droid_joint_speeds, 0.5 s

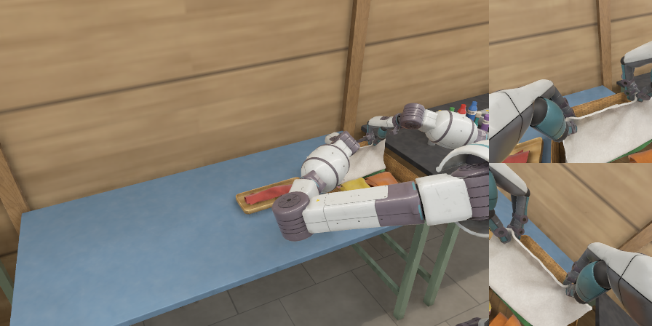R joints 71 35 -52 112 23 -77 42, 777 -77 987, 25 -4 -97, 94 23 24, 0, tips 18 49 153, 31 61 154, 6 63 154. L joints 79 52 -69 114 29 -52 78, 763 114 977, 25 -38 -89, -97 -3 -25, 0, tips 22 -47 153, 30 -66 155, 7 -60 154. Torso joints 485. Base. Camera -440 1015 1898, 78 -30 -55, -38 -92 -4

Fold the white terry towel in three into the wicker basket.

[0.02, -0.06, -0.02, -0.17, 0.00, 0.07, -0.06, 1.00, 0.000, 0.000, 0.000, 0.000, 0.000, 0.000, 0.000, 0.000, 0.000, 0.00, -0.07, -0.01, -0.15, 0.05, 0.07, -0.07, 1.00, 0.000, 0.000, 0.000, 0.000, 0.000, 0.000, 0.000, 0.000, 0.000, 0.000, 0.000, 0.000, 0.000]
